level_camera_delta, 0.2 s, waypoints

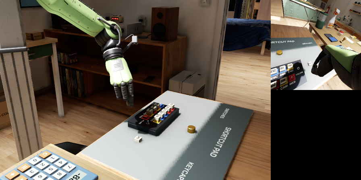R -16 320 702, 19 98 9, 18 5 -98, 6, tips 15 32 124, 16 61 126, 6 44 67, -10 42 60. Base. Camera 445, 0 37 93, 100 0 0

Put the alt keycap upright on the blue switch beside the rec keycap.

R523488530502482500494t500506499i501495499m500499501r500500500 B500500500
